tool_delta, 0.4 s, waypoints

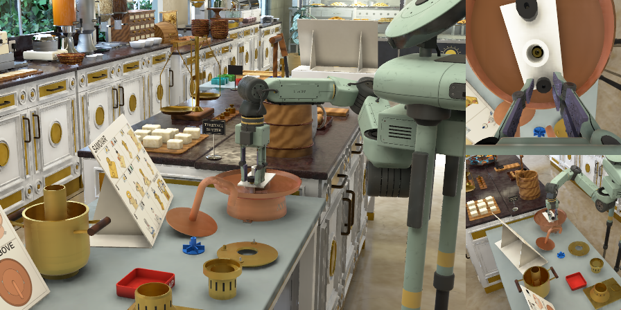R 56 544 1883, 0 100 0, 88 0 -47, 35. Base. Camera 668, 0 25 97, 100 0 0

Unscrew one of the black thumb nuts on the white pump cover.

R500500500500500512465 B500500500
